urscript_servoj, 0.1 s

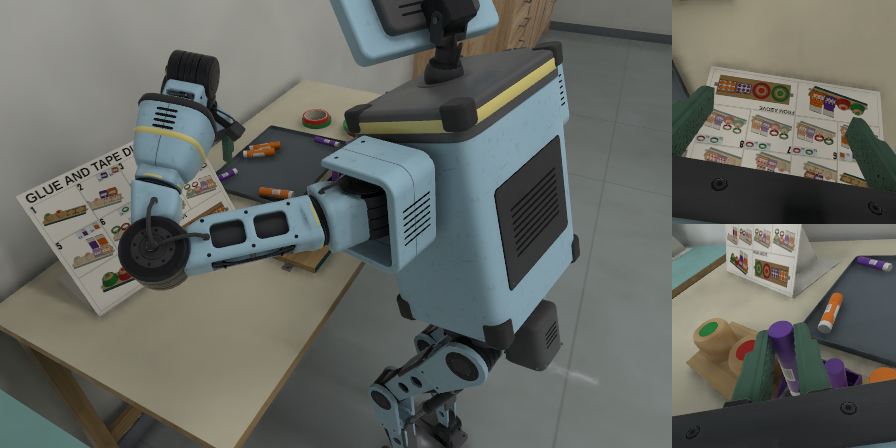R joints 87 68 -95 143 -5 -19 -102, 381 -87 167, 49 83 -26, 84 -53 -9, 18. L joints 102 67 -47 123 97 -115 55, 394 341 307, 20 1 -98, 0 100 1, 110. Torso joints 457. Base. Camera -361 750 833, 54 -55 -64, -73 -68 -3
servoj([1.5184, 1.1822, -1.6601, 2.4898, -0.0955, -0.3267, -1.7855]) # right
rq_move(214) # right
servoj([1.7865, 1.1631, -0.8244, 2.1448, 1.6933, -2.0130, 0.9546]) # left
rq_move(0) # left
set_torso([0.457])
set_base([0.000, 0.000, 0.0000])

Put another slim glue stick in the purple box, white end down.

servoj([1.4191, 1.1169, -1.6420, 2.4734, -0.2651, -0.3726, -1.7837]) # right
rq_move(221) # right
servoj([1.7890, 1.1629, -0.8232, 2.1447, 1.6947, -2.0147, 0.9552]) # left
set_base([0.000, 0.000, 0.0001])
